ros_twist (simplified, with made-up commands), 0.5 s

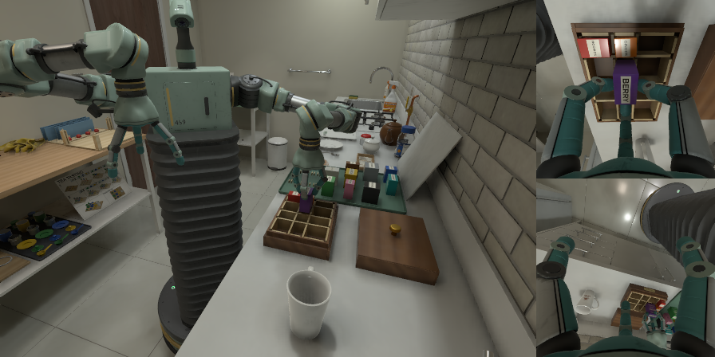R 422 -121 283, 0 0 -100, -70 71 0, 142, tips 0 -82 146, 71 41 146, -71 41 146. L 395 318 118, 0 2 -100, 8 100 2, 33, tips 0 25 146, 22 -12 146, -21 -12 146. Base. Camera 1082 -7 533, -86 25 -44, 27 96 1

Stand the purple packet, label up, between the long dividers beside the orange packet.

right_twist: {linear: {x: 0.000, y: 0.000, z: 0.000}, angular: {x: 0.00, y: 0.00, z: 0.00}}
right_gripper: {position: 0.142}
right_thumb: {thumb_x: 0.000, thumb_y: 0.000, thumb_z: 0.000}
right_index: {index_x: 0.000, index_y: 0.000, index_z: 0.000}
right_middle: {middle_x: 0.000, middle_y: 0.000, middle_z: 0.000}
left_twist: {linear: {x: -0.001, y: 0.000, z: -0.026}, angular: {x: 0.00, y: 0.00, z: 0.00}}
left_gripper: {position: 0.019}
left_thumb: {thumb_x: 0.000, thumb_y: 0.000, thumb_z: 0.000}
left_index: {index_x: 0.000, index_y: 0.000, index_z: 0.000}
left_middle: {middle_x: 0.000, middle_y: 0.000, middle_z: 0.000}
cmd_vel: {linear: {x: 0.000, y: 0.000}, angular: {z: 0.000}}
